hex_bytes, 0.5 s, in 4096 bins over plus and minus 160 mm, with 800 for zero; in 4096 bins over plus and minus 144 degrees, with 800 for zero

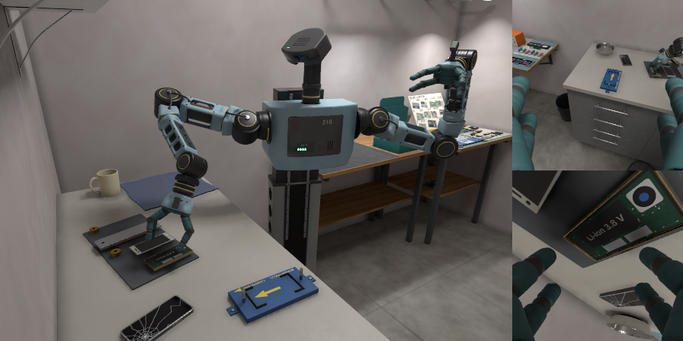R -250 499 789, -30 83 -47, 95 29 -9, 71, tips 19 -43 131, 19 44 131, -19 44 131, -19 -44 131. L 528 110 1001, -68 30 -67, -71 -4 70, 112, tips 19 66 131, 19 -66 131, -19 -66 131, -19 66 131. Base. Camera 1440, 0 35 94, 100 1 0

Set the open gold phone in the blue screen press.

8948308497AF9039645D28008008008008008008008008008008008007FE8017F9800800800000800800800800800800800800800800800800800800800
